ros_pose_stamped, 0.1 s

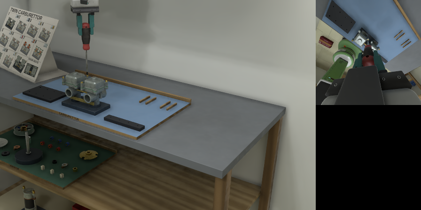R 657 -1 302, 0 0 -100, 78 -63 0, 31. Base. Camera -581 -1080 705, 78 48 -39, 53 -85 2
pose: {position: {x: 0.6568, y: -0.0010, z: 0.3024}, orientation: {x: -0.902, y: -0.432, z: -0.002, w: 0.000}}
gripper: {position: 0.0311}
base: {forward: 0.0000, left: 0.0000, turn_left: 0.000}

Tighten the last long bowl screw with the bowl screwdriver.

pose: {position: {x: 0.6567, y: -0.0019, z: 0.3001}, orientation: {x: -0.982, y: -0.186, z: -0.002, w: 0.000}}
gripper: {position: 0.0216}
base: {forward: 0.0000, left: -0.0002, turn_left: 0.000}
